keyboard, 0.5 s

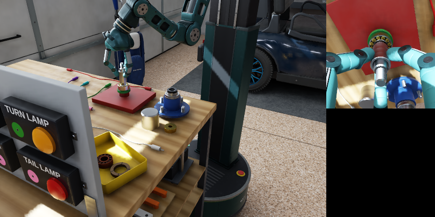R -152 354 910, 0 100 0, 98 0 20, 21, tips 0 -19 151, 16 9 151, -17 10 151. Base. Camera 1308, 0 49 87, 100 0 0

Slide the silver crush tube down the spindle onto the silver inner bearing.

> f8 x15 thumb 0 -12 6 index 15 9 11 middle -15 9 10
